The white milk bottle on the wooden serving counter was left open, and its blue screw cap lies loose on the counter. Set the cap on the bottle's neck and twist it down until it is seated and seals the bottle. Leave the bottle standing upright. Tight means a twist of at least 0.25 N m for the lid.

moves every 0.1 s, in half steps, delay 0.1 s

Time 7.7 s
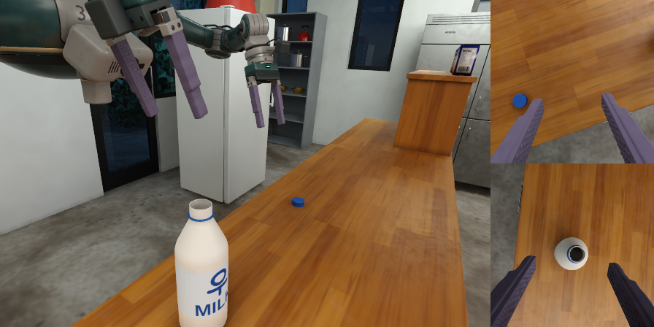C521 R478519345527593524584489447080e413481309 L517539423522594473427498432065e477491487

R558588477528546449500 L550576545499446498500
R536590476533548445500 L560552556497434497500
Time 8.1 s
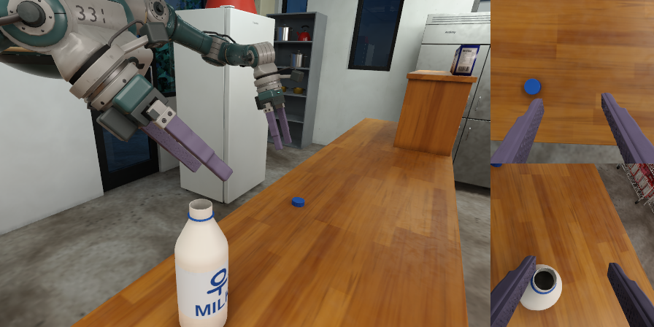C521 R490539339568569524552478417080e399499307 L529555433532593484463497407064e475497487

R474530498525522467500e412578539 L538488538496456495500
R470526497524522469500e417570548 L534484535496460495500
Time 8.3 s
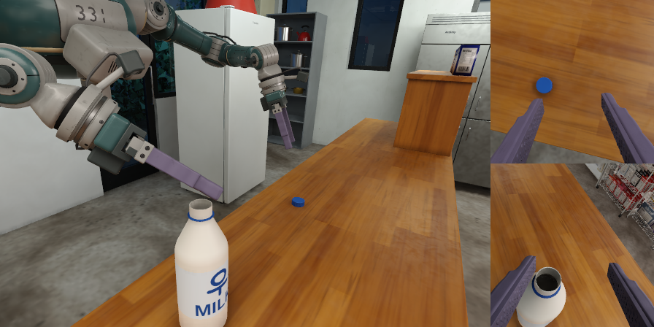C521 R488543339579557524542480411080e390507309 L533555438536593489480496402064e475497487

R459516503528522468500e412554552 L531484538496456493500
R444500508531520465500e404538554 L528482541493452492500
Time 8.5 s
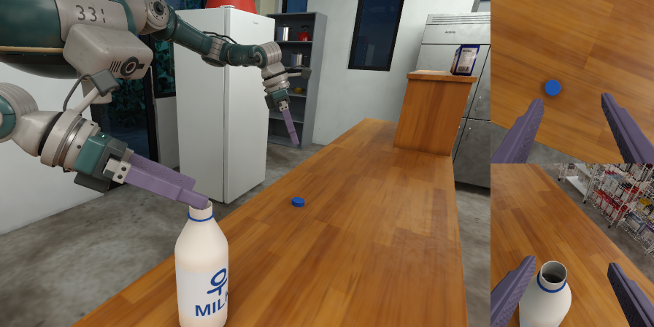C521 R485545339586546522532484407080e381514314 L536553441539592493494495400064e475497487

R435492508533520464500 L525482545493452490500
R446486507526516471500 L518490536493460492500
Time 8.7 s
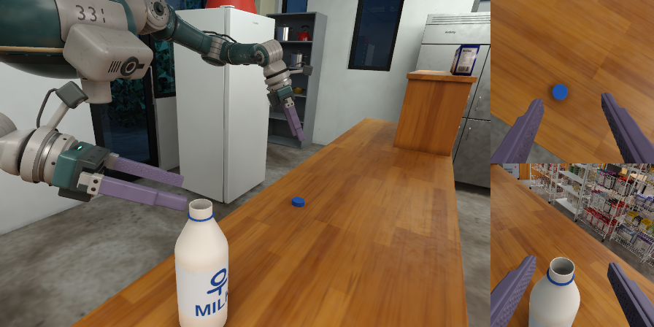C521 R480545340591535521526489404080e371518319 L539552445541591496507492401064e475497487

R463484508519510479500 L510498524496472493500
R480490504509504489500 L504502511497486497500
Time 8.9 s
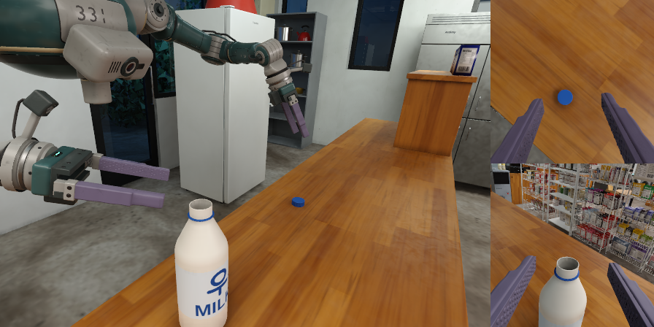C521 R473543340596521518519498402080e363519324 L541551449545589501525489404064e475496488

hold
hold
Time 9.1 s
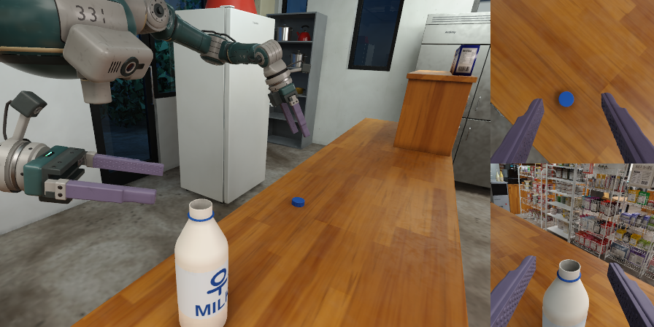C521 R472542341597517517517499402080e360519325 L541551450546589502528488405064e474496488

hold
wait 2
R500504500 L499502498
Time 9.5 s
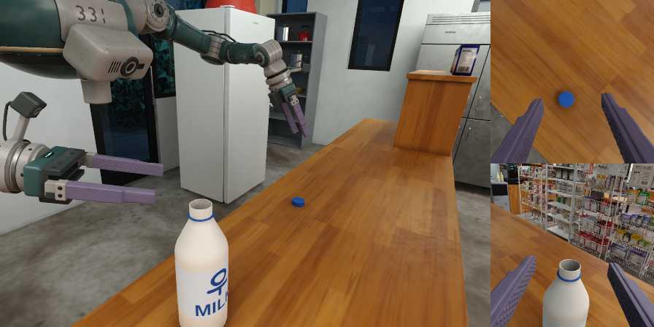C521 R472542341597517517518500402080e360519325 L541551450546589502528488405064e474496488

R500512500e500514500 L500512500e499516498
R500524500e498528501 L500526500e499530498
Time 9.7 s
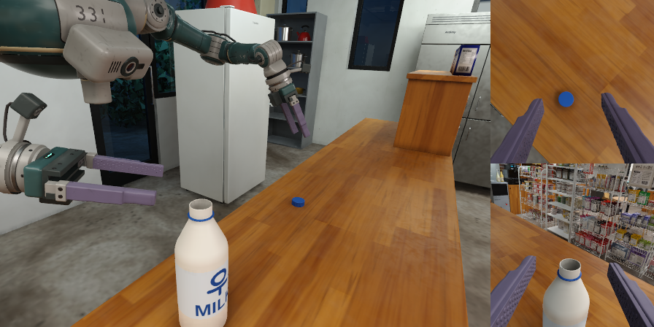C521 R472543341597517517518500402080e360519325 L541551450546589502528488405064e474496488

R500536500e498540501 L500538500e500540500
R500546500e502544499 L500546500e500546500
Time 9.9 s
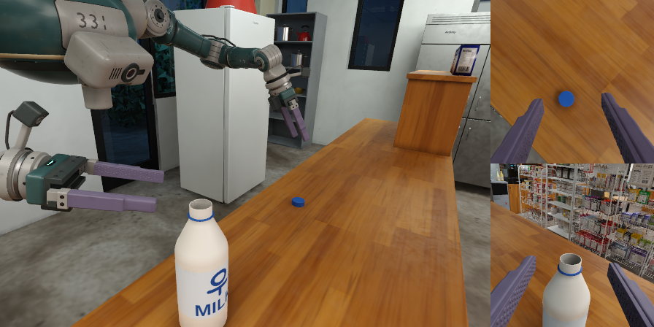C521 R472546341597517517518499402080e360522325 L541555450546589502528488405064e474499488

R500558500e504546499 L500556500e499552498
R500554500e502544499 L500552500e499550498
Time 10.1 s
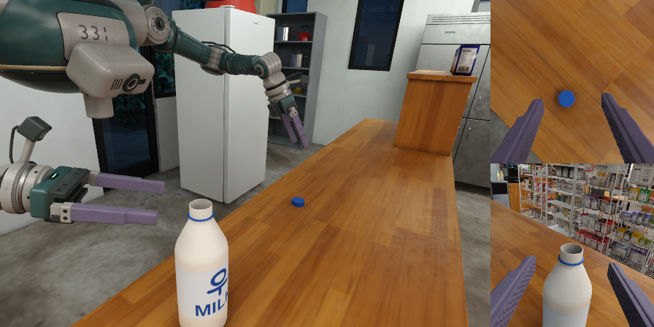C521 R472551341597517517518500402080e360526325 L541560450546589502528488405064e474504488

R500546500e502542499 L500546500e500544500
R500542500e500542500 L500542500e500542500
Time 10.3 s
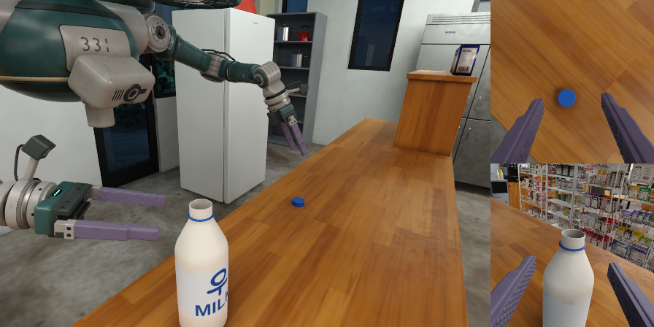C521 R472557341597517517518500402080e360531325 L541565450546589502528488405064e474509488

R500542500e500542500 L500544500e500542500
R500540500e500542500 L500540500e500542500
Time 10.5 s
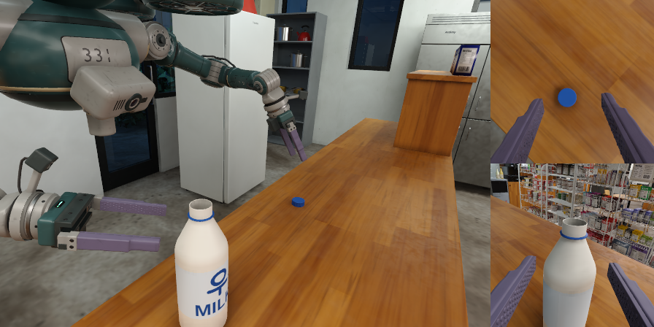C521 R472561341597517517518500402080e360535325 L541570450546589502528488405064e474513488

R500540500e500542500 L500540500e500540500
R500542500e500542500 L500542500e500542500
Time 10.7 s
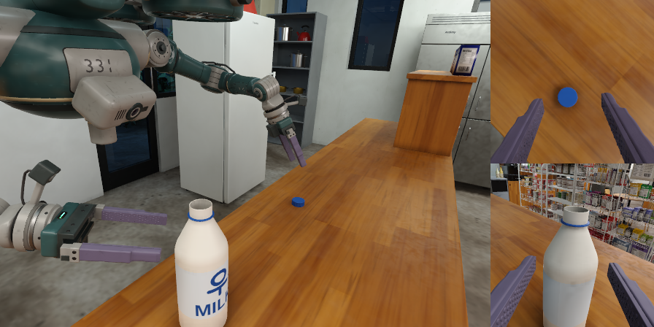C521 R472565341597517517518500402080e360539325 L541574450546589502528488405064e474518488

R500542500e500542500 L500542500e500542500
R500540500e500542500 L500540500e500540500
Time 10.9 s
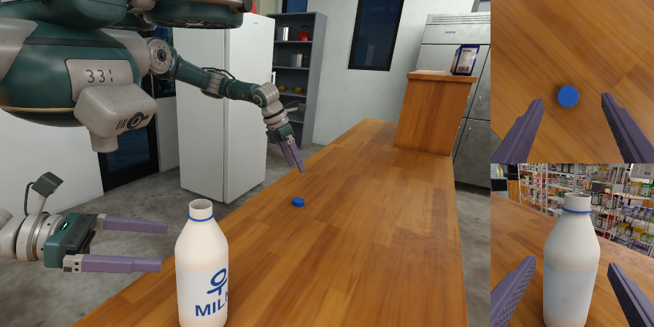C521 R472570341597517517518500402080e360544325 L541579450546589502528488405064e474522488

R500540500e500542500 L500540500e500540500
R500540500e500542500 L500540500e500540500
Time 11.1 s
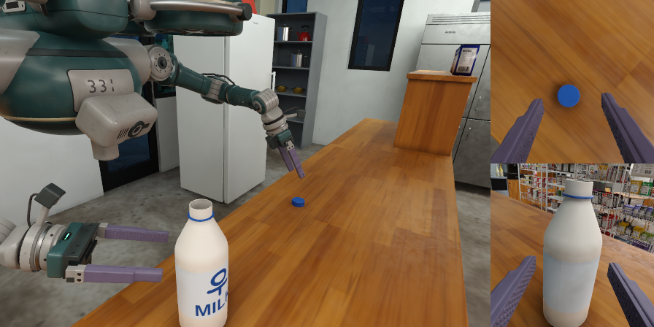C521 R472574341597517517518500402080e360548325 L541583450546589502528488405064e474526488

R500542500e500542500 L500540500e500542500
R500538500e498544501 L500538500e500540500
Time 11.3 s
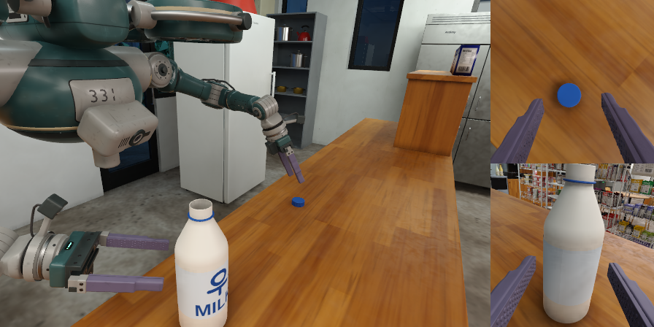C521 R472578341597517517518500402080e360552325 L541587450546589502528488405064e474531488

R500528500e496542501 L500528500e501534502
R500514500e496524501 L500514500
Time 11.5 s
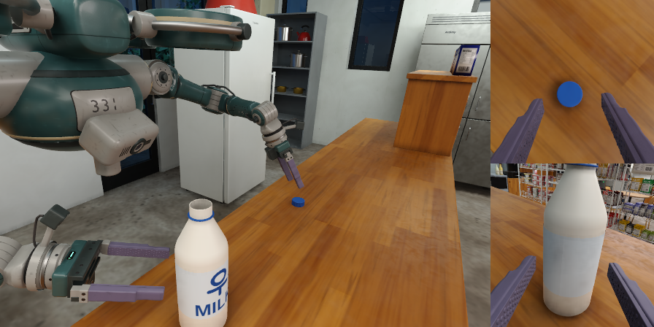C521 R472582341597517517518500402080e360557325 L541591450546589502528488405064e474535488

L500502500
L500500500
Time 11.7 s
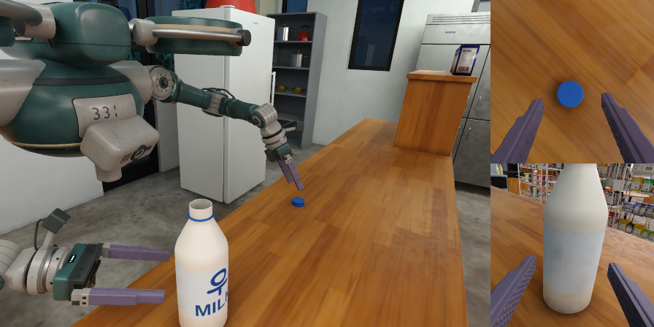C521 R472583341597517517518500402080e360560325 L541592450546589502528488405064e474537488

hold
hold
hold
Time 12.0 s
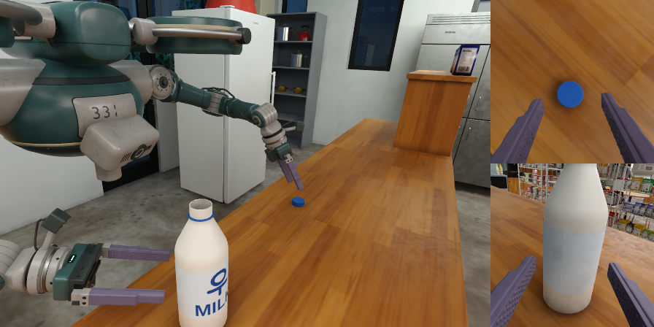C521 R472583341597517517518500402080e360560325 L541592450546589502528488405064e474537488

L504508501501498510494
L509516503500498521500
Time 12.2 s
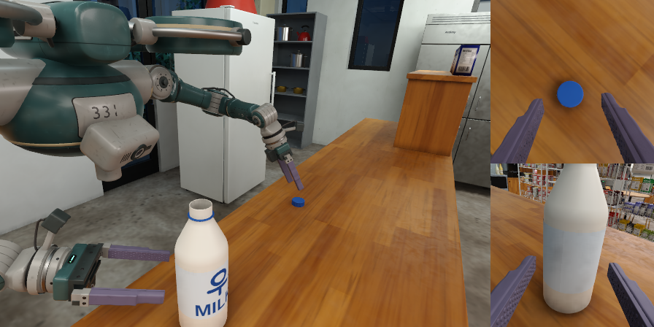C521 R472583341597517517518500402080e360560325 L541592450546589502528488405064e474537488

L514526504498500534500
L514532504497500543500
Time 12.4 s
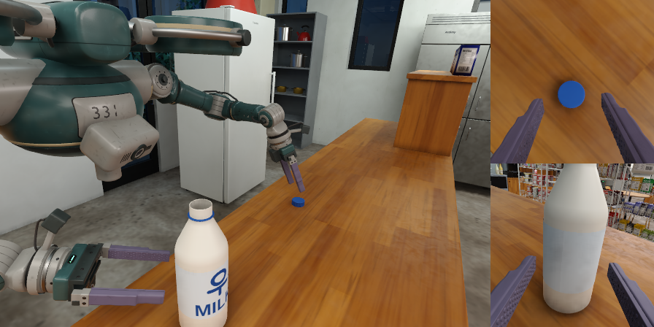C521 R472583341597517517518500402080e360560325 L542594451536593502530491405064e476540485

L512532498497500543500
L508530498498500539500
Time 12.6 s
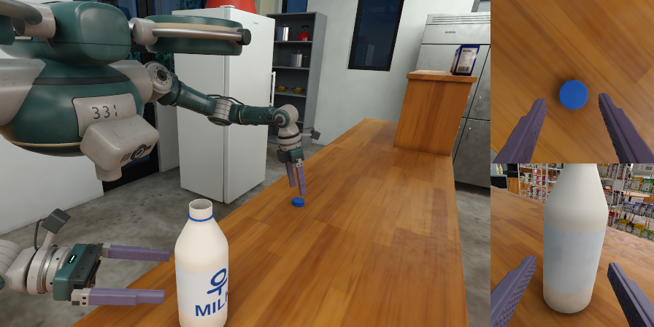C521 R472583341597517517517500402080e360560325 L544597451521598501531494405058e481542478

L504530501500500532500
L503534501500500521500
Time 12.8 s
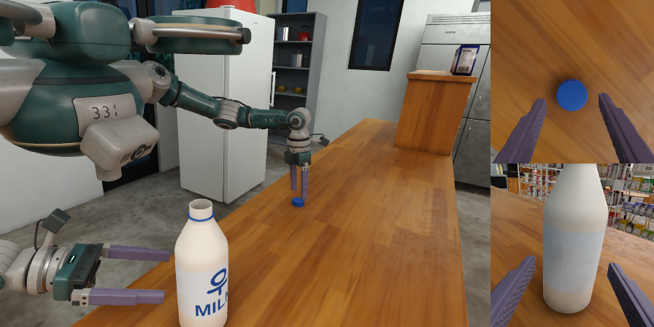C521 R472583341597517517517500402080e360560325 L544600451507600500531498405058e486543470

L501536502501500510500
L501532504501500504497
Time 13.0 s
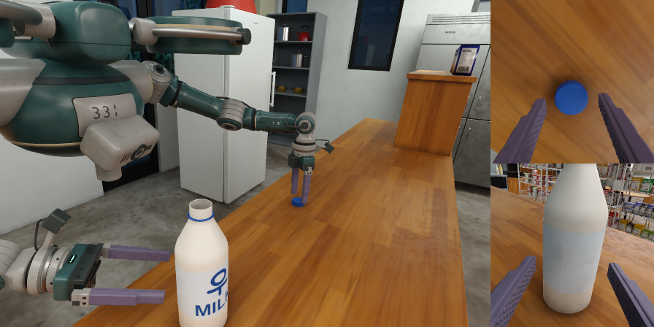C521 R472583341597517517517500402080e360560325 L544604450500600500531500405058e489541463

L501520502500500500494
hold
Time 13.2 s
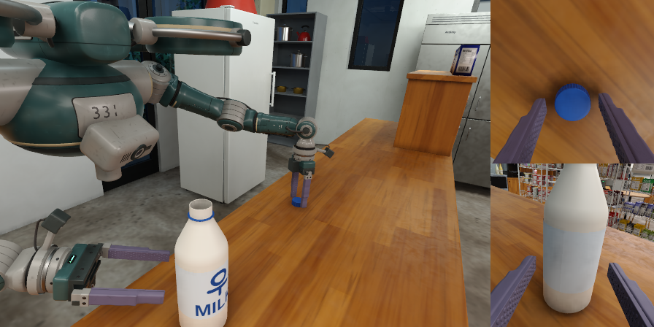C521 R472583341597517517518500402080e360560325 L544607451499600500531500405058e490541460

L501502502
hold
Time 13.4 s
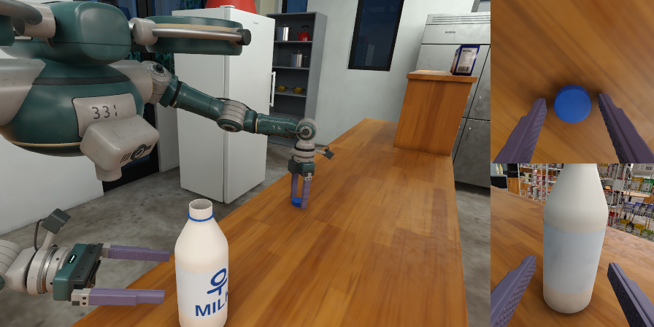C521 R472583341597517517518500402080e360560325 L544607451500600500531500405054e490542460

L500500500500498500494
L500502500
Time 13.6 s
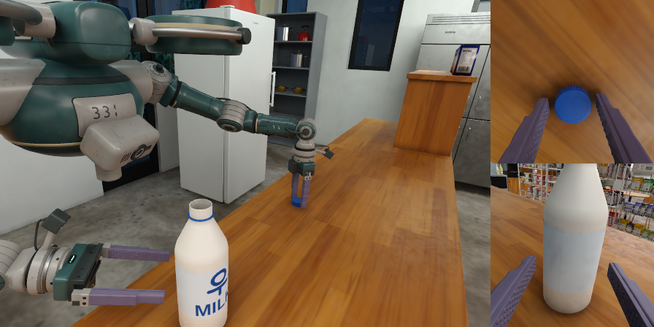C521 R472583341597517517518500402080e360560325 L545607451500600500531500405048e490542460

L500502500500500500494
L500500500
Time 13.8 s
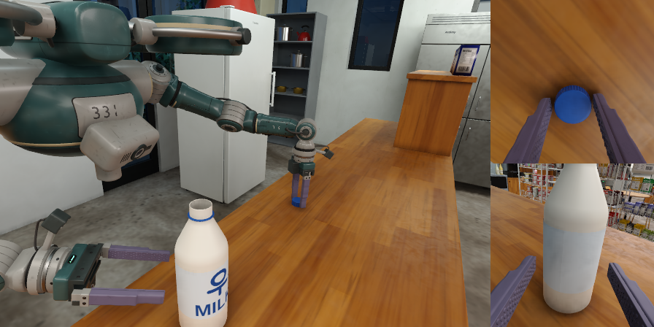C521 R472583341597517517518500402080e360560325 L545608451500600500531500405042e490542460

L500500500500500500494
hold
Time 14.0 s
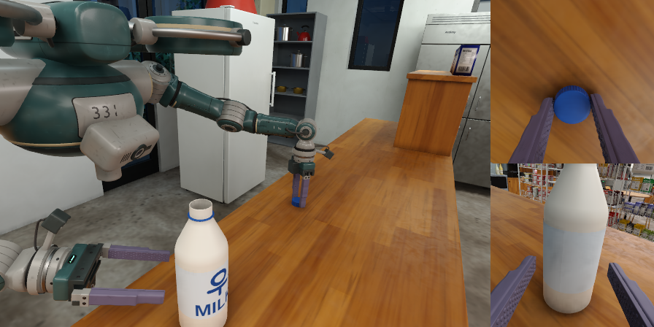C521 R472583341597517517518500402080e360560325 L545608451500600500531500405040e490542460

L500500500500500500494
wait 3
R500498500 L500498500
R500488500e500488500 L500488500e500490500
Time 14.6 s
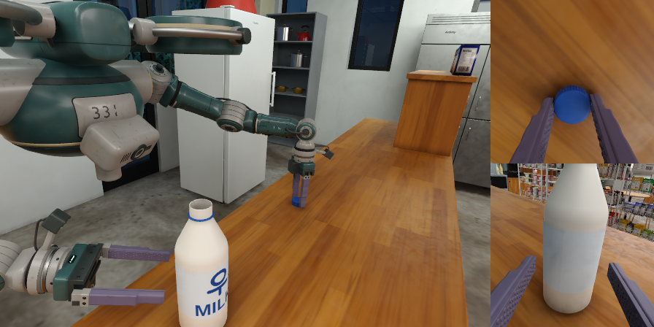C521 R472583341597517517518500402080e360560325 L545608451500600500531500405039e490542460

R500474500e500472500 L500474500e499474498
R500458500e500460500 L500458500e500460500
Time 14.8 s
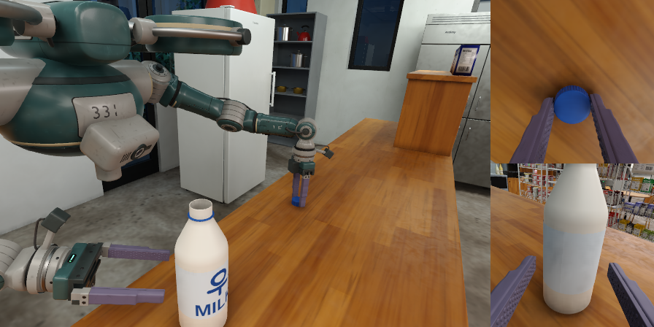C521 R472582341597517517518500402080e360559325 L545607451500600500531500405039e490541460

R500448500e499458503 L500448500e501454504
R500450500e499458503 L500448500e501454504
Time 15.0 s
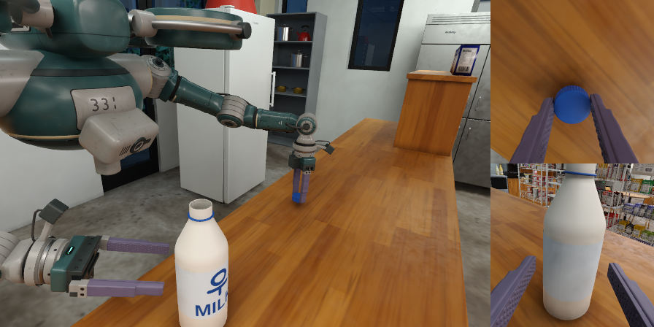C521 R472578341597517517518500402080e360555325 L545602451500600500531500405039e490537460

R500454500e500458500 L500454500e500456500
R500456500e500456500 L500458500e500458500
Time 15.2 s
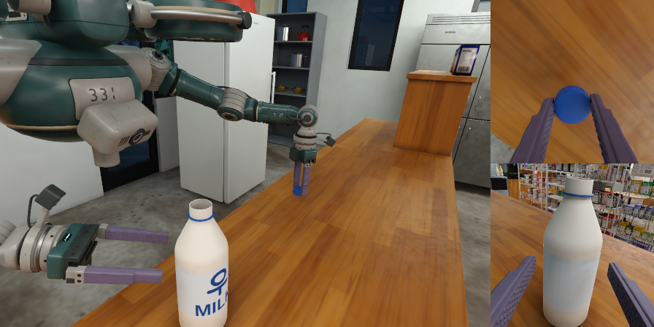C521 R472572341597517517518500402080e359551325 L545597451500600500531500405039e490532461

R500458500e500458500 L500460500e500458500
R500460500e500458500 L500460500e500458500
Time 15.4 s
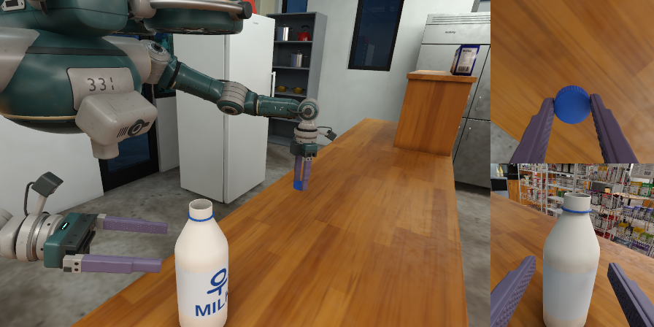C521 R472568341597517517518500402080e359546325 L545592451500600500531500405039e490528461

R500468500e502458499 L500466500e501460496
R500480500e504468499 L500480500e500472494
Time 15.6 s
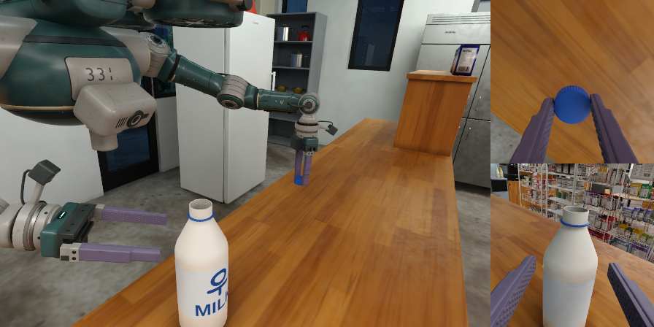C521 R472563341597517517518500402080e359542325 L545588451500600500531500405039e490523461

hold
hold
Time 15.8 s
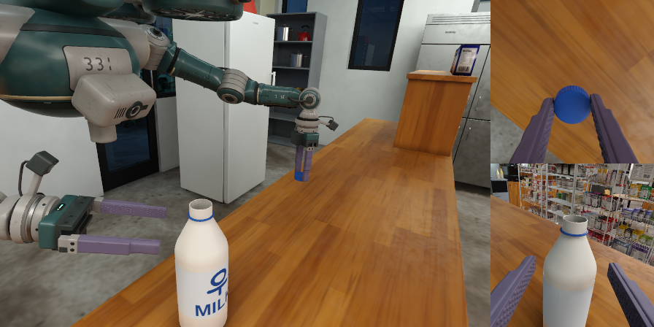C521 R472561341597517517518500402080e360538325 L545585451500600500531500405039e490520460

hold
hold
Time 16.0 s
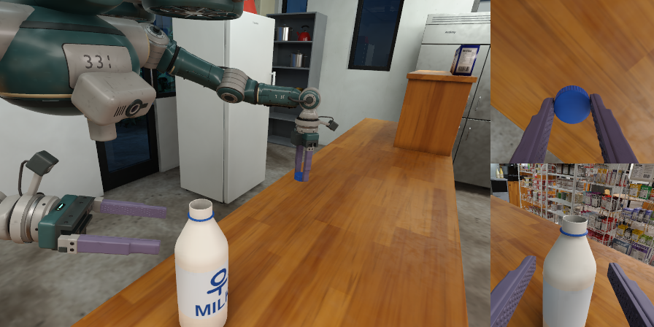C521 R472561341597517517518500402080e360538325 L545586451500600500531500405039e490520460

R500500500
R504502501 L500494500
R518504505 L500478500
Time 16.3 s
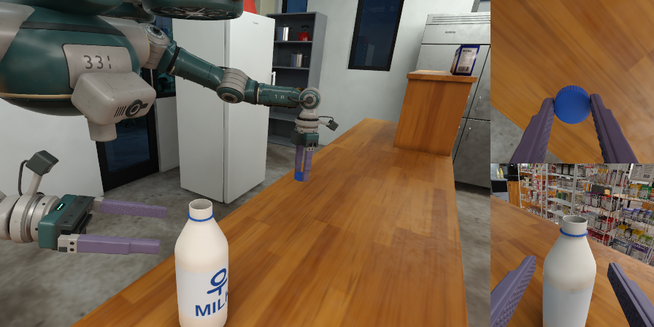C521 R472561341597517517518500402080e360538325 L545585451500600500531500405039e490520460

R533504506 L498462494499498498500
R547506508 L490452474500492494500
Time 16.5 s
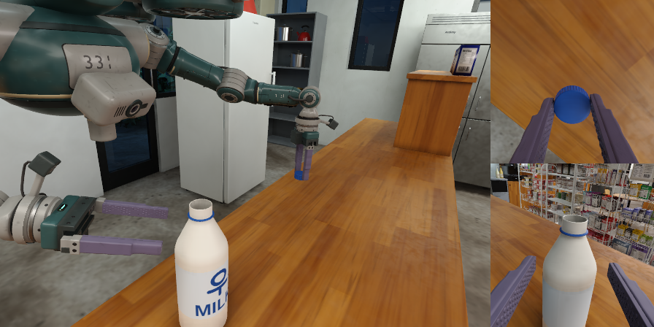C521 R473561341597517517518500402080e361539326 L545584451500600500531500405039e490520461

R551508509e545534523 L477448455500486487500
R549508509e544532526 L471450442496484482500
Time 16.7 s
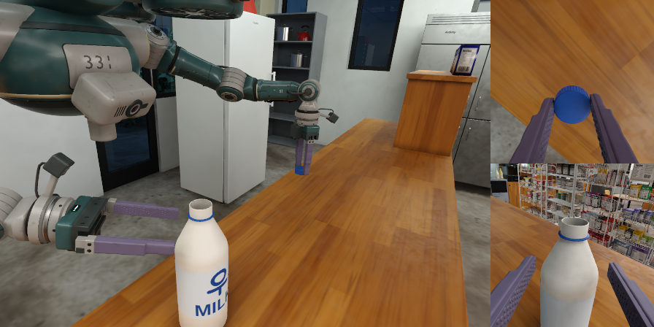C521 R478562342597517517518500402080e365542327 L544579449503600500533499406039e489520464

R543508509e539526523 L468458433492482475500
R538508507e538520519 L467466422490482468500
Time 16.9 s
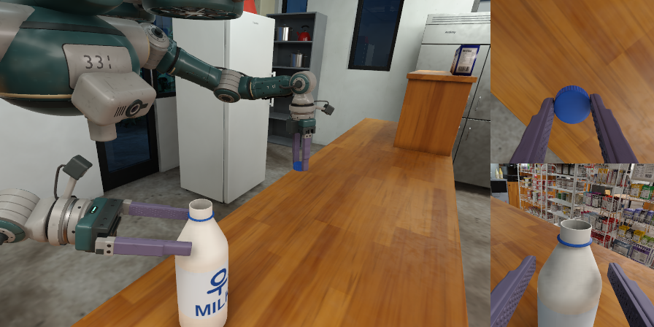C521 R483563343597517517518500402080e370545329 L541573443509600500539496408039e486521468

R531506505e531516517 L462466409484480463500e478510528
R525504505500500500494 L455460393474478460500e482512516
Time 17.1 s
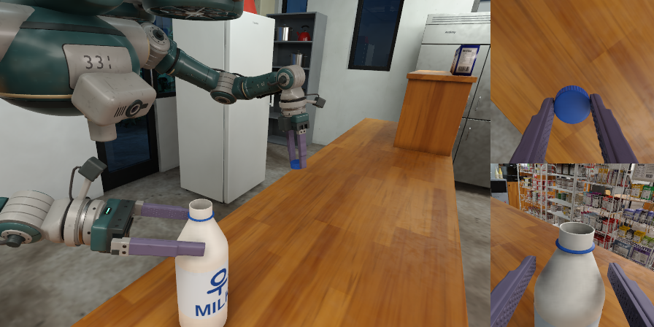C521 R487564344597517517518500402080e374547331 L538570435521598498544489411039e484523471

R514502504 L448458384469478470500
R504502501 L442458378465478484500
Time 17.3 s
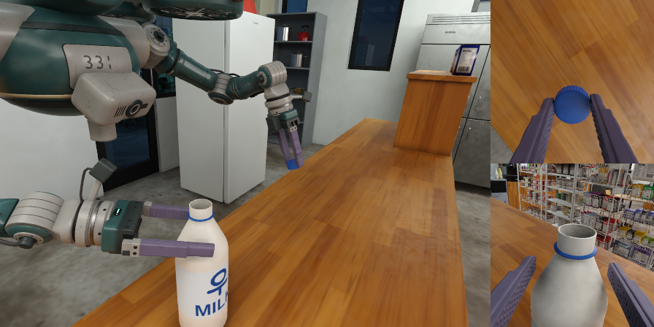C521 R490564344597517517518500402080e377548333 L533565425536593493548475416039e482524473

L440458379466478498500e521516441
R500498500501500502494 L439458381468480510500e535490438
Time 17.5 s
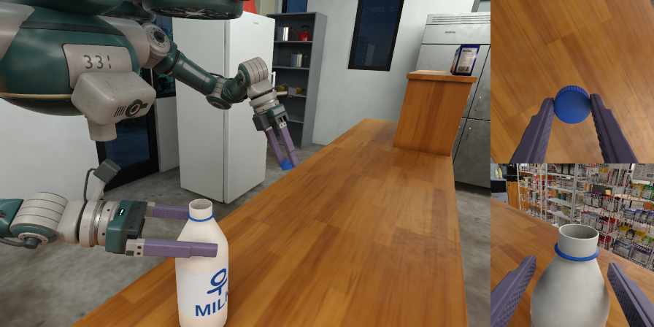C521 R491564345597517517518500402080e377549333 L529562416542590487551465421039e482528469

L438460386475482519500e543472425
R500500500500500500494 L433460383479480528500e544462408
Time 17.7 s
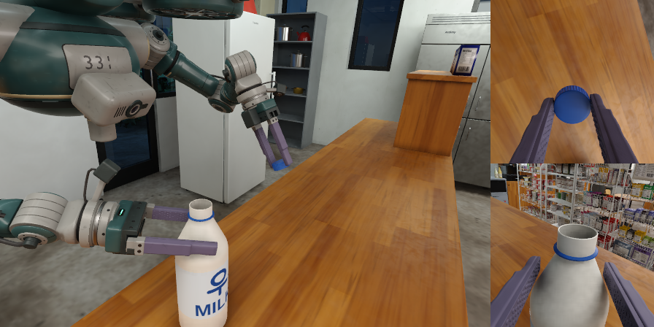C521 R491564345597518517518500402070e377549333 L521557401542588478558455432039e485528463

R499502498 L432464385493478536500e542446388
R500502500500500500494 L429466390506478546500e532428370
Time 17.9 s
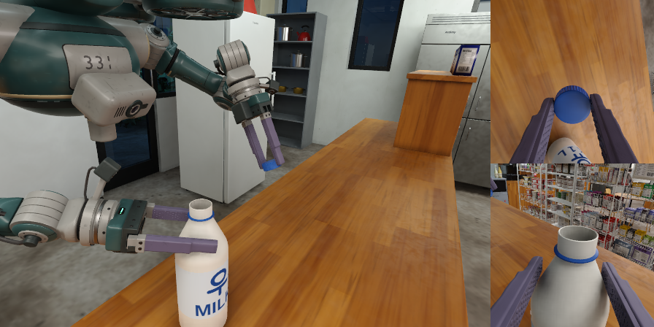C521 R491564344597518517518500402064e377549334 L514553388536590474567456440039e490524453

L431472398517478545500e514420367
L438480411523478539500e493420374
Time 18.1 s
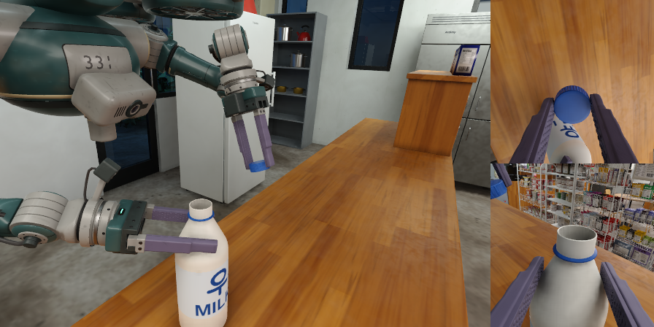C521 R491564344597517517518500402062e377549333 L507549377523595479577469445039e493517440

R500500500500500500494 L441488416525478532500e474422380
L445496413519480521500e456436388
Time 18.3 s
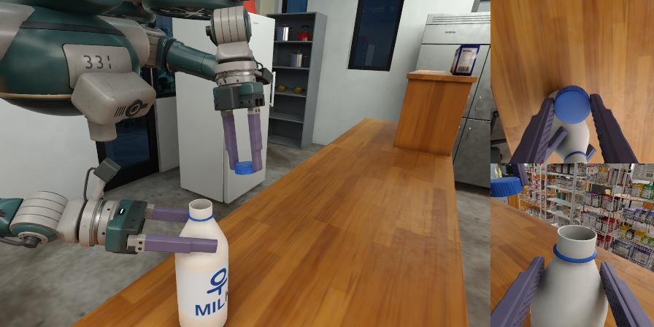C521 R491564344597517517517500402062e377549333 L500547368511599488585485449039e493509426

L446504410513482513500e436460392
R500502500500500500504 L453508419506488506500
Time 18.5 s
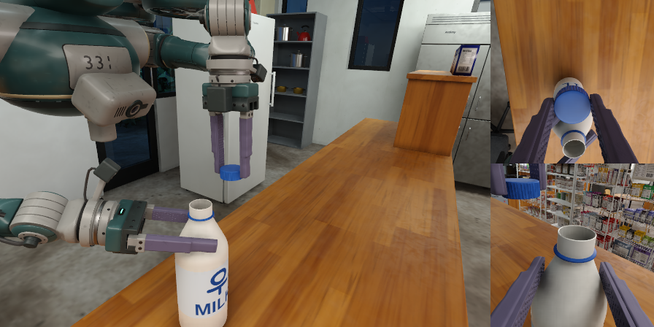C521 R491564344597517517517500402060e377549334 L494547359503600497589496455039e488501414

L462508434501494504500
L477506455498498501500
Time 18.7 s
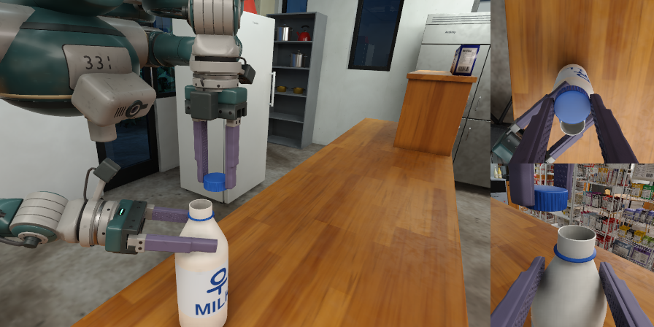C521 R491564344597517517517500402060e377549334 L490547352500600500591500458039e481498404

L487504473
L494504487
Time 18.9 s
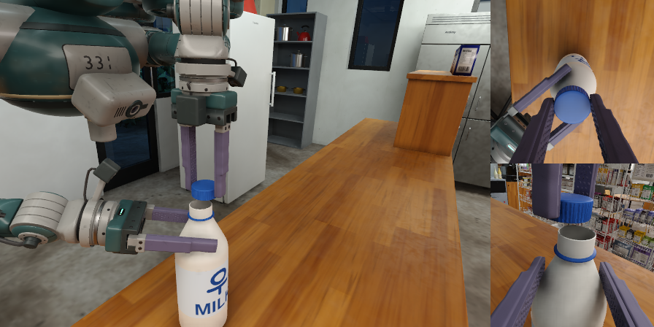C521 R491564344597517517517500402060e377549334 L486548345500600500592500460039e476497399

L498502494
hold
